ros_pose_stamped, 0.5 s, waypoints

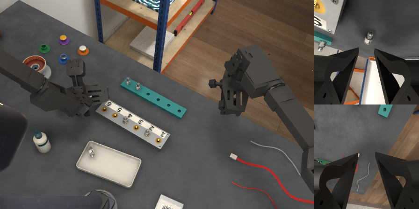R 350 -196 184, 0 0 -100, 96 28 0, 33. L 312 214 40, 68 26 -68, -47 87 -14, 30. Camera -163 -172 882, 52 17 -84, 41 -91 8
right_pose: {position: {x: 0.3500, y: -0.1961, z: 0.1836}, orientation: {x: 0.601, y: 0.799, z: -0.001, w: 0.002}}
right_gripper: {position: 0.0330}
left_pose: {position: {x: 0.3118, y: 0.2140, z: 0.0400}, orientation: {x: -0.251, y: 0.882, z: 0.036, w: 0.397}}
left_gripper: {position: 0.0296}

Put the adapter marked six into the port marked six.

right_pose: {position: {x: 0.3500, y: -0.1961, z: 0.1838}, orientation: {x: 0.602, y: 0.799, z: -0.001, w: 0.002}}
left_pose: {position: {x: 0.3104, y: 0.2130, z: 0.0174}, orientation: {x: -0.206, y: 0.892, z: 0.013, w: 0.402}}
